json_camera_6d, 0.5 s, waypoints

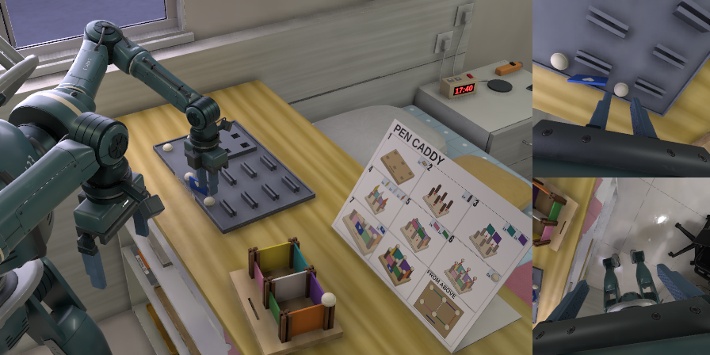R -221 115 919, -1 80 60, -37 56 -74, 110. L -143 21 1486, 0 80 60, 69 44 -57, 31. Base. Camera 980, 1 -80 -60
{"right": {"position": [-0.221, 0.115, 0.919], "rotation": [0.929, 0.228, -0.293, -0.371, 0.560, -0.741], "gripper": 0.110}, "left": {"position": [-0.143, 0.021, 1.486], "rotation": [0.722, -0.415, 0.554, 0.692, 0.439, -0.574], "gripper": 0.031}, "base": [0.000, 0.000, 0.000]}

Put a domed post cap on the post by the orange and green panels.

{"right": {"position": [-0.221, 0.115, 0.919], "rotation": [0.929, 0.228, -0.293, -0.371, 0.560, -0.741], "gripper": 0.110}, "left": {"position": [-0.142, 0.056, 1.511], "rotation": [0.706, -0.428, 0.564, 0.708, 0.433, -0.558], "gripper": 0.031}, "base": [0.000, 0.000, 0.000]}
